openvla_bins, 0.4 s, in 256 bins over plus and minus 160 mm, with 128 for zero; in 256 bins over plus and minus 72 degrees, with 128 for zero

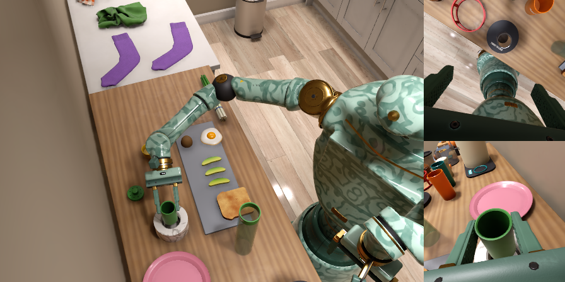R -135 208 1149, 16 96 -21, -98 15 -10, 46. L 313 285 824, -1 59 81, -65 -62 44, 110. Base. Camera 1196, 1 -59 -81

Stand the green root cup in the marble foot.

128 134 141 128 128 128 93 128 128 128 128 128 128 255 128 128 128
